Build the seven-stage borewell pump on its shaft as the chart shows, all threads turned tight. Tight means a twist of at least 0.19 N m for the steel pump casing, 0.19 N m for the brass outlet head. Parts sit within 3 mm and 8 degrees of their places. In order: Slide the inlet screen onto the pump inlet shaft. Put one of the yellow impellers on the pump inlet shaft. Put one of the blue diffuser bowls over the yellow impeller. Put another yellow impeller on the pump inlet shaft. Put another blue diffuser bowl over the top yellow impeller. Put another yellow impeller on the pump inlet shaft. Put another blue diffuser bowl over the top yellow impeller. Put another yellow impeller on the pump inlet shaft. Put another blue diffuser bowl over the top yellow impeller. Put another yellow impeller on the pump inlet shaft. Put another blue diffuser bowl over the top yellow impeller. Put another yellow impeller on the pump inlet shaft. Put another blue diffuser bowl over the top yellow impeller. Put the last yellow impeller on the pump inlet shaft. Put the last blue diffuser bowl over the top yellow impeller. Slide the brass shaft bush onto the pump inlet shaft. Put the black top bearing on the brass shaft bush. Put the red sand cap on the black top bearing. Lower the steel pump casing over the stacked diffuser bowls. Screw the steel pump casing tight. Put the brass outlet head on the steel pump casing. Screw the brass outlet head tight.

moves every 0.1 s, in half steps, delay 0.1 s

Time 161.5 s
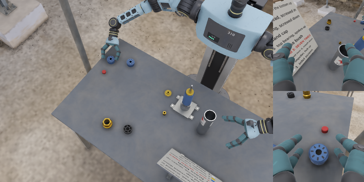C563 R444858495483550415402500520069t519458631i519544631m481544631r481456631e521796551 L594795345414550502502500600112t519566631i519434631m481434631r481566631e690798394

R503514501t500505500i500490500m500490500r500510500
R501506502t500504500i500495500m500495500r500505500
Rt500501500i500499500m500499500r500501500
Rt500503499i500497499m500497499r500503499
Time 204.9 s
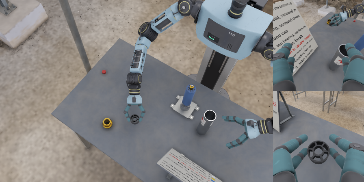C563 R487838381502550414400500498045t519469631i519531631m481532631r481467631e506803503 L594795345413550502502500600112t519566631i519434631m481434631r481566631e691799395

R587404552500454500500
R588408553499454498500r500506500
R589408555499452498500m500494499
R593414557499450498500r500506499
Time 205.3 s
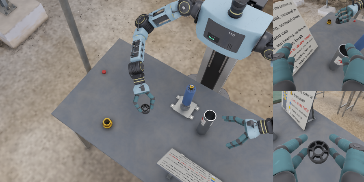C563 R502822390524551417404499472045t519469631i519531631m481532632r481467632e501797512 L594795345413550502502500600112t519566631i519434631m481434631r481566631e691798395

R593416557499450498500r500506499
R595420556499450498500r500507499
R593424557499450498500m500493499
R593428557499450498500
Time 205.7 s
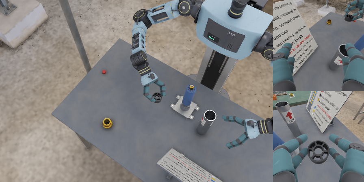C563 R518807400546550427415499447045t519469631i519531631m481532632r481468632e499792516 L594795345413550502502500600112t519566631i519434631m481434631r481566631e691798395

R593430557501450497500r500508498
R592430556502450499500m500493498
R591434554500452500500
R577444546499458498500m500492498r500508498e492490472
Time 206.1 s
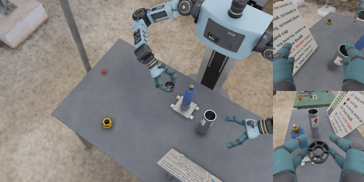C563 R534795410565551443434500425045t519469631i519531631m481532632r481468631e498790515 L594795345413550502502500600112t519566631i519434631m481434631r481566631e691798395

R560456535499468498500e494492475
R535472523499480498500r500508499
R517486513m500491499r500509499
hold
